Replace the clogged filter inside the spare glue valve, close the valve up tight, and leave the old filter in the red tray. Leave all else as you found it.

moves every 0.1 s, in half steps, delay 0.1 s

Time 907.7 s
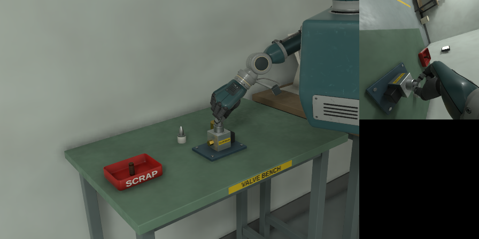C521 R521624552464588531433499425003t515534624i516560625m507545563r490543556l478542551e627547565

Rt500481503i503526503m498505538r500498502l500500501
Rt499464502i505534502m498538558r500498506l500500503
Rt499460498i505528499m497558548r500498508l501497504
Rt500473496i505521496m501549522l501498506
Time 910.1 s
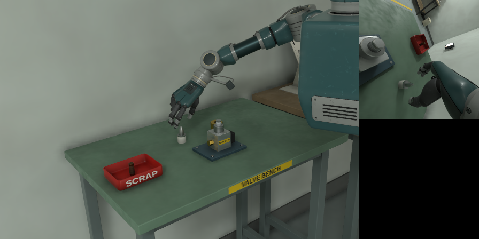C521 R491630572470592524437500422068t515504625i523587626m506587625r490540566l478539559e592552569

Rt500503500i500497500m500497500
Rt500503500
R501500497t500503500
Rt500501500m500499500
Rt500505500i500497500m500496500r500500498l501500499
R501498496t500502500i500498500m500498500r500499500l501500500
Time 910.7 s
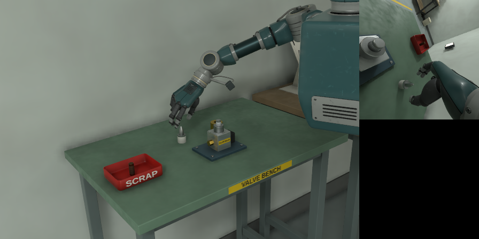C521 R491630572470592524437500422061t515508625i523584626m506584625r490540566l478539559e592552569

Rt500504500i500498500m500498500r500500501
Ri500498500m500498500r500500501
Rt500500499i501499500m500499500
Rt500501500i500499500m500498500
Rm500501500
Rm500501500
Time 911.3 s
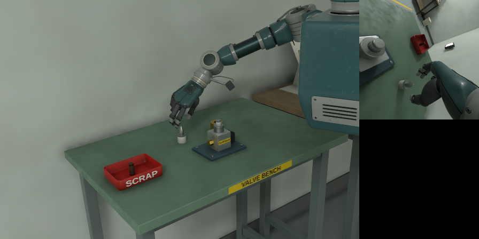C521 R491630571470592524437500422053t515512625i523581626m506580626r490540566l479539559e592552569

Rm500501500
hold
R501500497t500501500i500499500m500498500
R501514496t500503500
R499532496499500498500t500501500
R499546496t500501500i500499500m500499500
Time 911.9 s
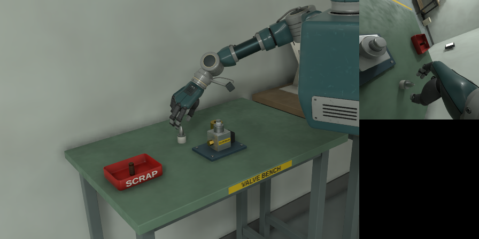C521 R491632571470592524437500422050t515514625i523580626m506580626r490540566l479539559e592553569

R501550496t500506499i500496499m500496499r500500499l500500499
R501544496t500501500i500499500m500499500r499500500l500499500
R501532497t500506499i500497500m500497499r500500499e492518496
R501522497t500501500m500498500r500500501l500500501e491512497
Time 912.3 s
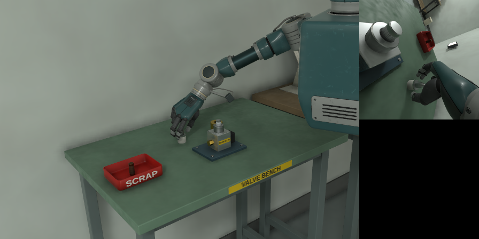C521 R490642571471593524437500422045t515517624i523578625m506577625r490540566l479539559e589558569

R501514497t500504500r500501500
R501508496t499499500r500500501
hold
hold
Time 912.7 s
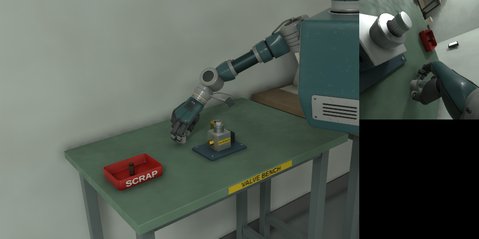C521 R490645571471593524437500422041t515519624i523576625m506575625r490540566l479539560e588560568

Rt500504500i501496500m500496500
Rt500510500i501490500m500491500
Rt500511500i500488500m500488500
Rt500501500i500498500m500499500
Rt500502499i499500499m500499499r500500499l500500499
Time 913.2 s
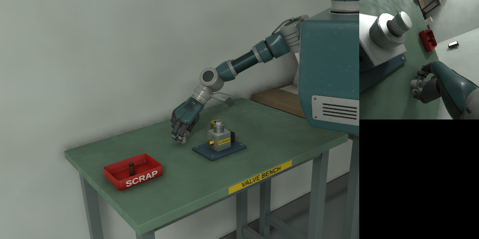C521 R490645571471593524437500422025t515527624i524565626m506567626r490540566l479539560e588560568

Rt501507498i499499499m500498498r500500497l500500497
Ri500496499m500495499l501500497
Rt500505500i500497500m500496500r500500497
Rt500505499m500496499r500500497l501501498
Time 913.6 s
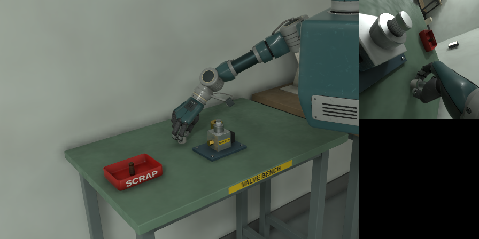C521 R491645571471593524437500422024t515528624i523566625m506568625r490540564l479539557e588560568

Rt500507498i499497499m500495498r500500497l500500498
Rt500508498r500500497l500500498
R501490497t500509498i500496499m500495498r500500497l500500498
R501470497l500501498
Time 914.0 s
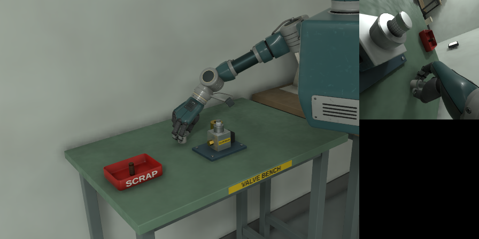C521 R491645571471593524437500422023t515528624i523565625m506567625r490540561l479540555e588560568

R503446495r500501497l500501498
R512422490e523456507
R524408482500502500500t500510497i499496499m500494498l500501498e542446508
R542410472t500511497i499495499r499501499e556450505
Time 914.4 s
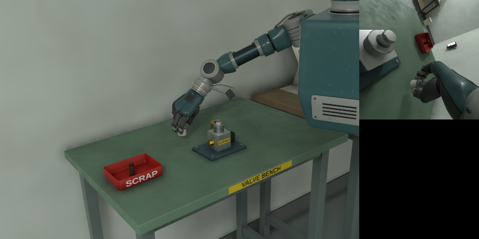C521 R492632571471592524437500422023t515528624i524565625m506567625r490541557l478541552e594551570

R559424461499502498500t501513497m500493498l500501499e571462501
R571440452497502499500r500502499
R580458448497504499500
R585474444
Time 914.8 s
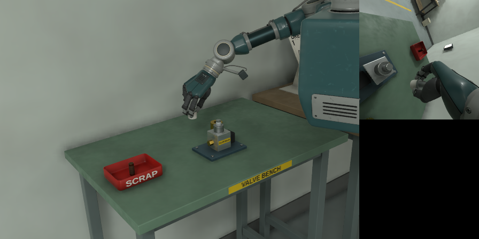C521 R505618562471593524436500423023t515528624i524565625m506567625r490542556l478542551e612544569

R577484446500502500500
R560494458500502500500
R538500473499502498500
R520504483
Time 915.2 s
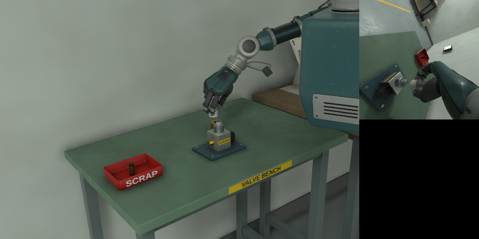C521 R519615554471593525434499425023t516529624i524565625m506567625r490543556l478542551e624545566

R510504491
R505504494
hold
hold
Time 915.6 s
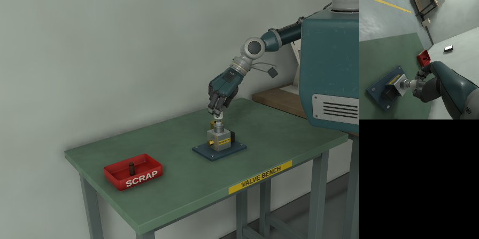C521 R522616552472593524434500425023t516529624i524565625m506567625r490543556l478542551e626545565

hold
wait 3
R499504498497500497500
R497508499496500495500
R497514497497500497500
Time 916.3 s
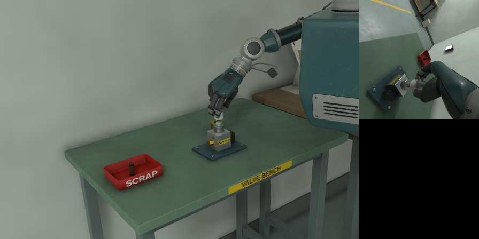C521 R521617552474594523434500425023t515528624i524565625m506567625r490543556l478542551e625546565

R501516496
R501516497
R501516497
R501514496
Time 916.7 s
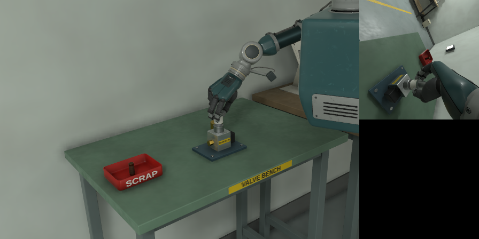C521 R521620552474594522434500425023t515529624i524565625m506567625r490543556l478542551e624546566

R501508496
R499502496
hold
Rt500512497i499494498
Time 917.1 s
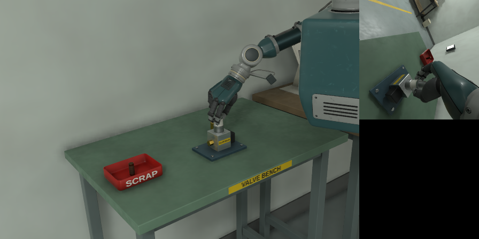C521 R521622552474594522434500425023t515528624i524565625m506567625r490543556l478542551e623546566

R501500497
hold
Rt500509498i499496499m500494498
Rt500503500i500499500m500498500
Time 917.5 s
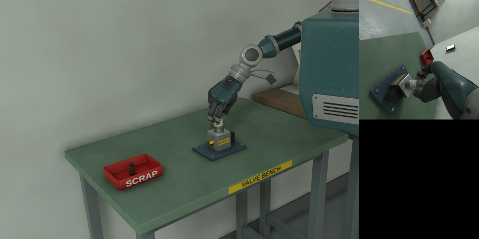C521 R521622552474594522434500425023t515528624i524565625m506567625r490543556l478542551e623547566

Rt500499500i500501500m500501500
Ri500501500m500501500
Rt500498500i500502500m500502500
Rt500498500i500503500m500502500
Rt500496500i500504500m500504500
Ri500504500r500499501l500499501
Rt500497500m500502500r500497503
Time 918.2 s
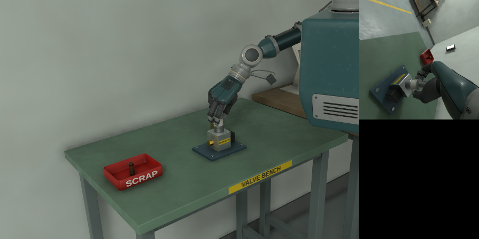C521 R521622552474594522434500425032t515524624i524570625m506572626r490543556l478542551e623547566

Ri500502500r500498506l501498505
R501494496t500497500i500503500m500501500r500499504l500499503
R501476496t500497500i500503500m500502500r500500503l501498504
R501456496r500500502l500499504
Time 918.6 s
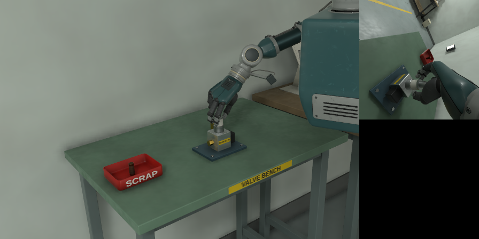C521 R521622552474594522434500425036t515522624i524572625m506573626r490540561l478540555e623546566

R501444496
R501442504499502498500t500497500i500502500m500502500r500500502l500500503
R500452534494506494500t500492500i500507500m500507500r500500502
R500470567486512488500t500497500i500502500m500502500r500500502
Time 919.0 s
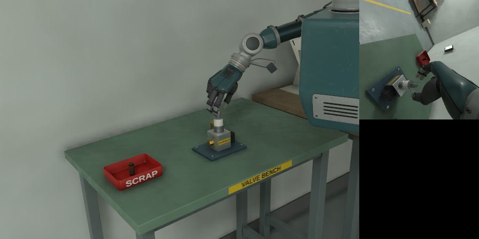C521 R522612553475594522434500425041t515519624i524575625m506575626r490540563l478539559e626545565

R499494590480514483500t500494500i500506500m500506499r500500502
R500516599478516482500
R499536597480516483500m500504500
R501552590484516484500
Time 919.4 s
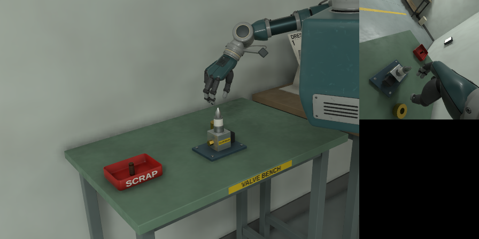C521 R522610570487599511426498432055t514512624i524582625m506582625r490540566l478539560e621545567

R501568575487514485500
R501580556490512488500e435506512
R502574533496506493500e447504506
R501554516501504497500
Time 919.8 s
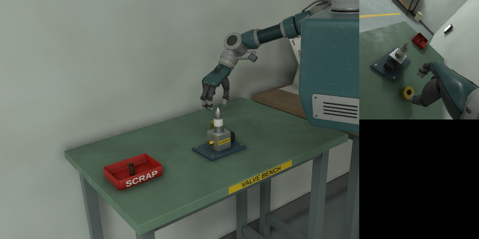C521 R522627588499600500419499441057t514511624i524583625m506583625r490540566l478539560e606547569

R503538501
R501520497500500500500
R499508498
R499504496
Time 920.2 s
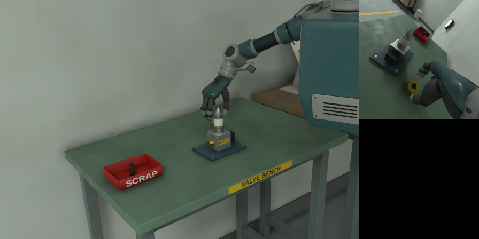C521 R523633589500600500419500441057t514511624i524583625m506583625r490540566l478539560e604550570

hold
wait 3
R501498497
hold
hold
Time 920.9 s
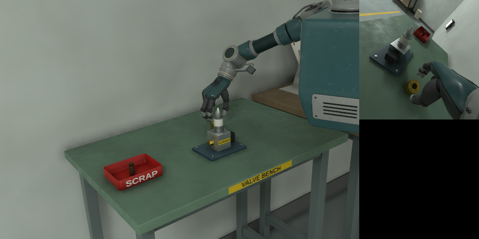C521 R522634589500600500419500441057t514511624i524583625m506583625r490540566l478539560e604550570

R501516497502500499500
R501534497
R501536497
R501528497t501502500i500498500m500497500
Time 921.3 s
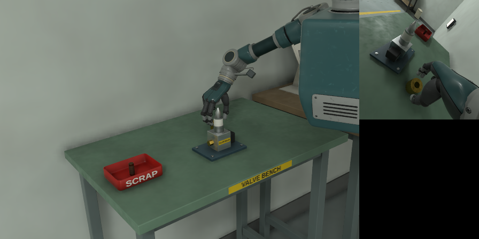C521 R523639589500600500419500441057t514511624i524583625m506583625r490540566l478539560e603552569

R501520496t501506500i500497500m500498500l501500499
R501514496t500502500i500498500m500498500l501500500
hold
hold
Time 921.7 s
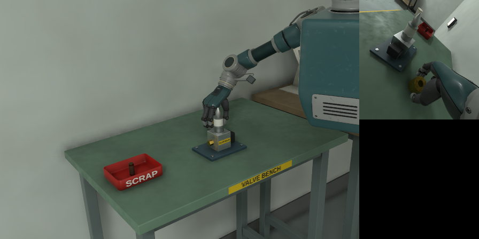C521 R523643589500600500419500441052t515514624i524581625m506581625r491540566l479539559e601554569

Rt500499500
Rt500505500i500494500m500494500
Rt500511500i500489500m500489500
Rt500511500i500488500m500488500
Rt500499500i499500500m500499499
